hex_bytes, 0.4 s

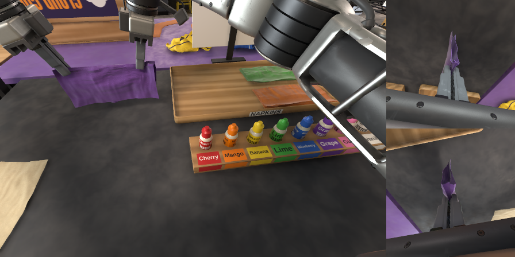R -140 208 420, -27 96 0, 19 5 -98, 2. L -321 208 387, 25 96 10, -18 -5 98, 3. Base. Head -8 48. Camera 366, 0 74 67, 100 0 0

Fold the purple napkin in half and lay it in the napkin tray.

93D78A76C8D58137DDFFF6A588281D721807850F2C800800800800800
